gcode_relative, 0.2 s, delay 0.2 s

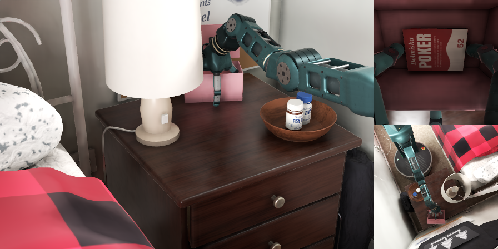R 771 -15 545, 16 -8 -98, -82 -56 -9, 95, tips 0 -62 153, 53 30 152, -39 22 152. Camera -506 783 1248, 77 -42 -47, -49 -87 -2

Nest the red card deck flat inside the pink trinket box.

G91 G1 X0.0 Y0.0 Z0.0 A0.0 B0.0 C0.0 S108.5
M100 (thumb) 0.0 2.6 0.0
M100 (index) -1.9 -1.2 0.1
M100 (middle) -1.1 0.2 0.2
